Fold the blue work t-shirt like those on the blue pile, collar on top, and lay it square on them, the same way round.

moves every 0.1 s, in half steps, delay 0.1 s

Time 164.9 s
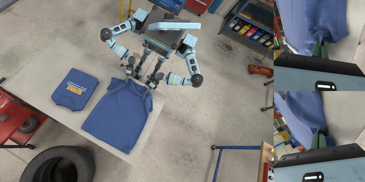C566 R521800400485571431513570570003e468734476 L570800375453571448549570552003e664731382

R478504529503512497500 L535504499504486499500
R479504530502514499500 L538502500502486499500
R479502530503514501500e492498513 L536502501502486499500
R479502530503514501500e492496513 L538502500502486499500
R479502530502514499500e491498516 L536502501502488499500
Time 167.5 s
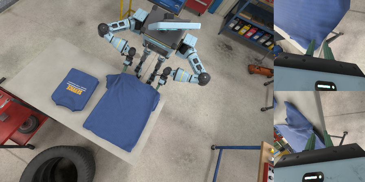C566 R515798429474582450538557573028e462733488 L598798387475582450538557573028e679730386

R465414510509500495500e484438554 L528412476509500497500
R465414510509500495506e484446558 L528412478509500497506
R465414508509500495500 L526410477508500497500
R466420507508500497500 L524418477508500497500
R480448504506500498500 L516448486
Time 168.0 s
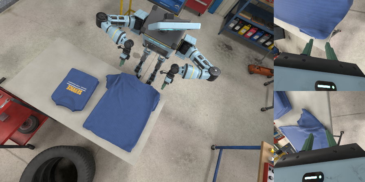C566 R505773432478587457540549578041e457717504 L606773380477587457540549578041e695717395

hold
R497500499 L499500498
hold
hold
hold
hold
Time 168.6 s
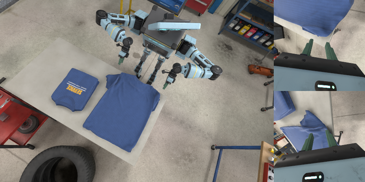C566 R504771432478588458540548578041e457716505 L606771380478588457540548578041e696716395

B500503498
B501507495
B501510492
B501513490
B501516487
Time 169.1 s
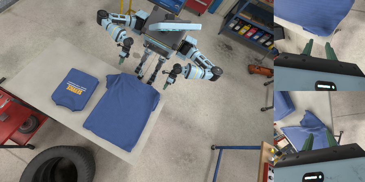C566 R506771432477588458542548577041e459716506 L607771378477588457541548577041e696716393

B502519485
B502522482
B502525480
B503527479
B503529477
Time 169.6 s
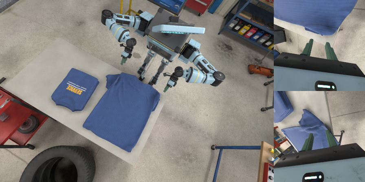C566 R511771432475588460547548575041e468716508 L608771372474588459546548574041e698716381

B503532475
B503534473
B504535472
B504537471
B504538470
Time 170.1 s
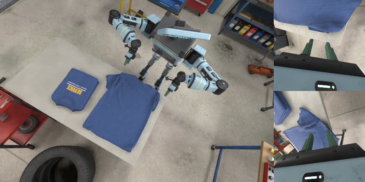C566 R518771431471588462554548570041e483716511 L610771362471588462553548570041e700716363

B504539469
B504539469
B504539469
B504539469
B504539469
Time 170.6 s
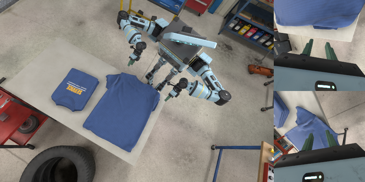C566 R527771429467588466561548563041e502716513 L610771350466588465561548563041e700716341

B504539469
B504538470
B504537471
B504536472
B504534473
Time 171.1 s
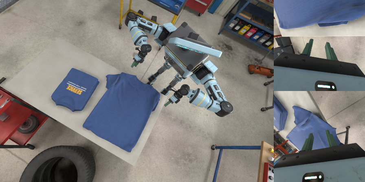C566 R536771426463588470568548556041e520716512 L609771338463588469568548556041e697716319

B503532475
B503530477
B503527478
B502525480
B502522482
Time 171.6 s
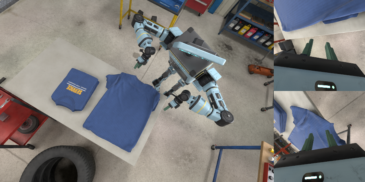C566 R542771423460588473573548549041e535716510 L607771329460588473572548549041e693716301

B502519485
B502516487
B501514489
B500510492
B500507495
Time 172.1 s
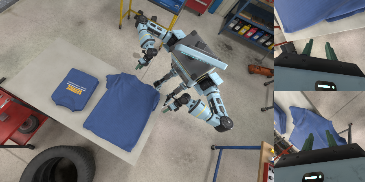C566 R546771421459588475575548546041e543716508 L606771323459588475575548546041e690716291

hold
B500501499
B500501499
B501502498
B501503498
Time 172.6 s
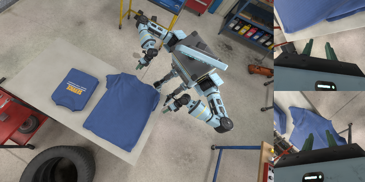C566 R546771421459588476576548545041e545716508 L605771323458588475575548545041e689716289

B500504497
B500505496
B500506495
B501506495
B501507495
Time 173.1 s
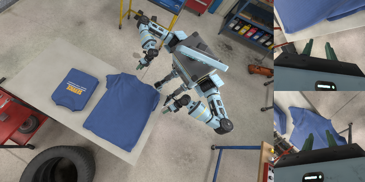C566 R547771421459588476576548544041e547716507 L605771322458588476576548544041e689716287

B501508494
B500508493
B500509493
B501510493
B501510492
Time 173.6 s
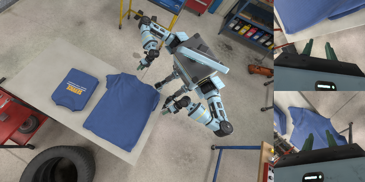C566 R549771419458588477577548542041e551716506 L604771319457587477577548542041e687716281

B501510492
B501510492
B501511492
B501511491
B501511491
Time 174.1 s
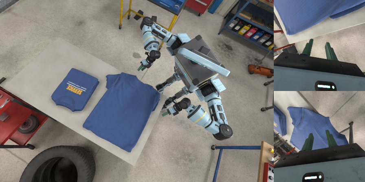C566 R551771418457588478578548540041e555716505 L603771316457588478578548540041e685716277

B501511491
B501511492
B501510492
B501510492
B501510492
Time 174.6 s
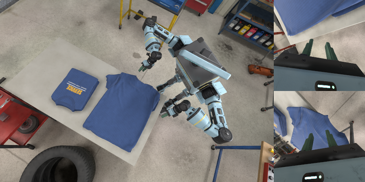C566 R553771417457588480580548537041e560716503 L602771313456588480579548537041e682716271

B500509493
B500508493
B501508493
B501508494
B501507495
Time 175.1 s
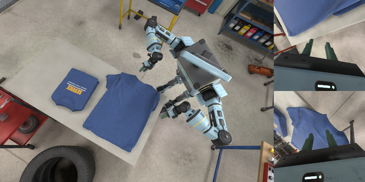C566 R555771416456588481581548535041e564716502 L601771311456587481580548535041e680716266

B500506495
B500505496
B500504497
B501503497
B501503498
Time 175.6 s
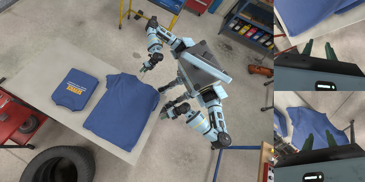C566 R556771415456588482581548534041e567716501 L600771309455588481581548534041e679716264

hold
hold
hold
hold
hold
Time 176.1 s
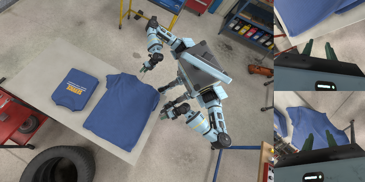C566 R556771414456588482581548534041e567716500 L600771309455588481581548534041e678716263

hold
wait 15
B499501499
B497505495
B493512490
B489518484
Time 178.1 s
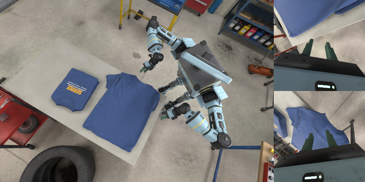C566 R557771415456588482582548533041e568716501 L600771309455588482581548533041e678716262

B486523480
B484528476
B482531473
B480534470
B479536468
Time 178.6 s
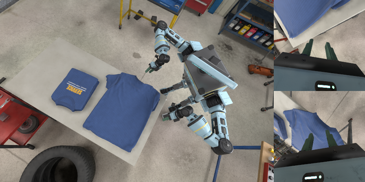C566 R571771415454588486584548526041e587716500 L605771305454588486584548526041e678716254

B478537467
B479536468
B480535470
B481532472
B483529474
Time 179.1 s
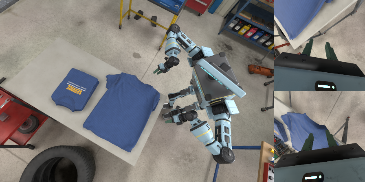C566 R590771413453588492586548516041e616716496 L611771301452588491586548516041e677716241

B486524478
B489519483
B492513488
B495507493
B498503498
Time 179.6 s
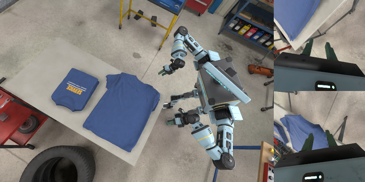C566 R600771412453588495587548510041e634716492 L613771298452587495587548510041e676716233

B500502499
B502504497
B502508495
B503511493
B503514492
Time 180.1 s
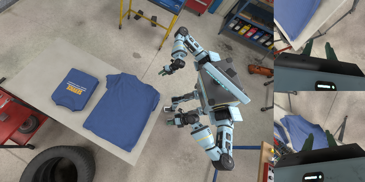C566 R600771411453588495588548509041e636716490 L612771297452588495587548509041e674716231

B504516490
B504518488
B505521486
B506523485
B507525484
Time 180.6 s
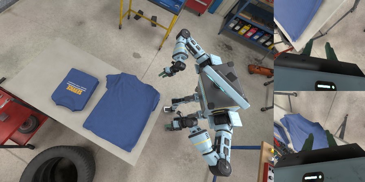C566 R601771406452588497588548505041e639716484 L608771292452587497587548505041e667716224

B507527483
B507529481
B508531480
B509533479
B509534478
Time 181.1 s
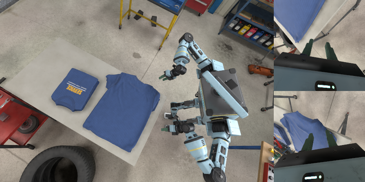C566 R601771397452588501588548498041e645716472 L599771283452587501587548499041e652716209

B509535477
B510537476
B510538476
B510539475
B510539474
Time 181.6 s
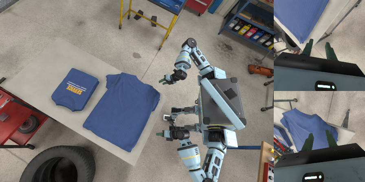C566 R600771388453588505587548491041e650716460 L589771274452588505587548492041e638716198

B511540474
B511540474
B511540474
B510540474
B510540475
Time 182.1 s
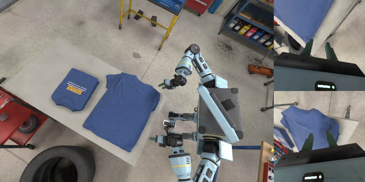C566 R598771378453588509586548483041e655716445 L576771265453588509586548483041e617716185

B510540475
B511539475
B510538475
B510537476
B509535477
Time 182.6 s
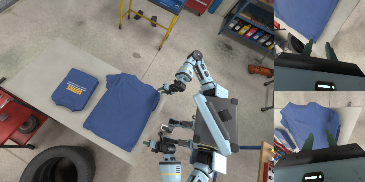C566 R595771368454588514584548475041e658716429 L563771258454588514584548475041e596716174

B509534478
B509533479
B508532480
B508530481
B507527482
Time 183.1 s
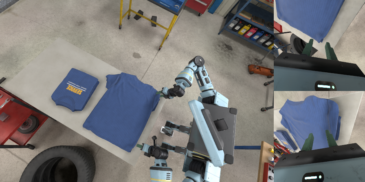C566 R592771359456588517582548468041e660716415 L551771252455588518582548469041e577716166

B507525483
B506523485
B505521487
B504518488
B504516489
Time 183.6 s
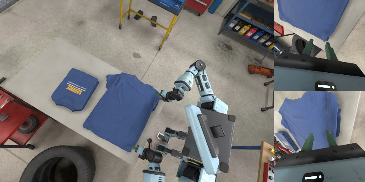C566 R590771353457588520580548463041e660716405 L542771249456588520580548464041e563716161

B504514491
B503511493
B502508495
B501505497
hold
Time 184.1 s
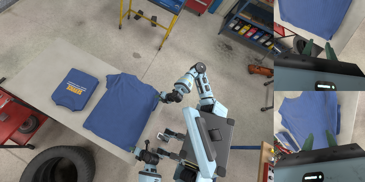C566 R588771351457588521579548461041e661716399 L538771248457588521579548462041e556716159

hold
R505508503494514500500 L501506502499500496500
R510514505489528497500 L501514504496500493500
R510516505486534496500 L501518504495500491500
R510516505486534496500 L503518503494502489500
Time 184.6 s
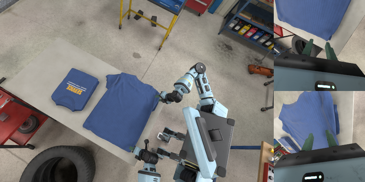C566 R590773351461590522573544449041e660717399 L538773248459589520580545461041e554716160

R510516505486534496500 L503516503496502489500
R510516505486534496497 L503516503497500491500
R511516503486532496500 L501516504495500491500
R509516503487532498500e503504503 L501516504495500491500
R510516505487534498500e505502503 L503516503495500491500
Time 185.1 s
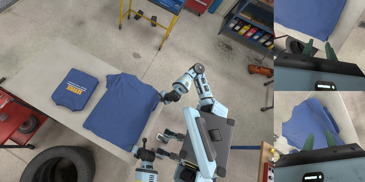C566 R592777352471593520555534423038e660720399 L539777249468593516584536458041e552717163

R510516505486534496500 L503518503495500491500
R511516503486534496500 L503516503497502491500
R511518503486534496500 L501516504497502491500
R509516503487532498500 L501516504495500491500
R509516503487532498500 L501516504495500491497
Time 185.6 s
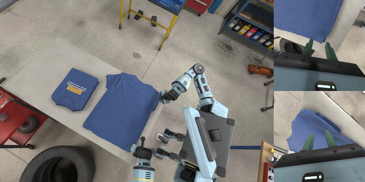C566 R595782354479597516528521406038e661722400 L540782250476596512586527456041e551717166

R509516503486534496500 L503516503494500489500
R509516503486534496500 L503516501495502491500
R511516503486532496500 L503516501497502491500
R511516503487532498500e513504502 L501516504497500491500
R508516499490530495500 L502518499495500491500
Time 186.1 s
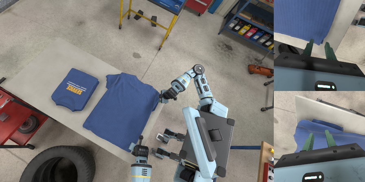C566 R598786354486599508498508400038e663725401 L540786250485599508588517455038e549719169

R508520497494528494500 L501520496495500491500
R507520496493526492500 L500520494495500491500e496500506
R509520497493526492500 L503520495495500491500
R509520497493526492500 L503520495495500491500
R509522495495528491500 L502522493497500491500
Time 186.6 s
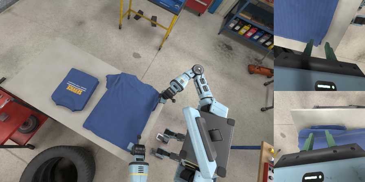C566 R600792354495600503470501405038e663727401 L541792249494600502589506454038e547720172

R507520496496528493500 L500520494497500491500
R507518496496524493500 L500520494496500493500
R506512498496514495500 L501512497496500495500
L500504500499500498500
hold
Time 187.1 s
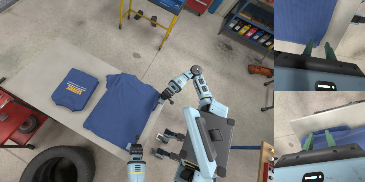C566 R602795353500600500455500411038e662729400 L541796248500600500589500454038e546722173

hold
R500512500 L501512497
R500526500 L499526498
R500532500 L499532498
R498530501 L500530500
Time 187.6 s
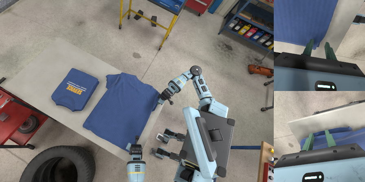C566 R602799353500600500455500411038e661730400 L541799248500600500589500454038e546723173

R500524500 L500524500
R500518500 L500518500
R500512500499500503497 L500512500
R500512500498500501508 L500510500
L500510500
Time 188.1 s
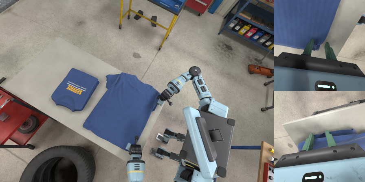C566 R602803353499600500455500411035e661733400 L541804248500600500589500454038e546726174

R502512499499500498500
hold
hold
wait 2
R500512500497500499496 L497510499499500498496
R500510500499500498490 L496510501499500498491
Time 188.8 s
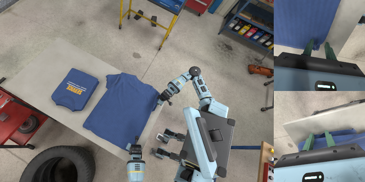C566 R602803353499600500455500411035e661733400 L541804248499600501589501454035e546726174

L496510501
R502510499497500499496 L498510501499500498496
L496508501
R500510500499500498495 L498508501499500496495
R500510500499500498500 L496508501
